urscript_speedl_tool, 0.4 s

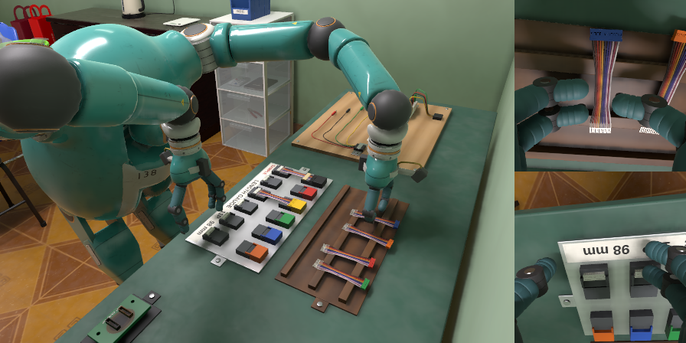R -140 493 619, 7 99 -10, 58 4 82, 76, tips 0 -47 146, 12 46 147, -12 45 147. L 223 514 625, 0 100 -1, -49 -1 -87, 18, tips 0 18 130, 12 -17 131, -12 -17 131. Base. Camera 532, -2 54 84, 100 4 0

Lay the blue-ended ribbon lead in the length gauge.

speedl(in_tool([0.000, 0.000, 0.000, 0.00, 0.00, 0.00]), a=5) # right
rq_move(102) # right
set_thumb([0.000, 0.000, 0.000]) # right
set_index([0.000, 0.000, 0.000]) # right
set_middle([0.000, 0.000, 0.000]) # right
speedl(in_tool([0.001, 0.000, 0.022, 0.00, 0.00, -0.01]), a=5) # left
rq_move(219) # left
set_thumb([0.000, 0.000, 0.000]) # left
set_index([0.000, 0.000, 0.000]) # left
set_middle([0.000, 0.000, 0.000]) # left
set_base([0.000, 0.000, 0.000])
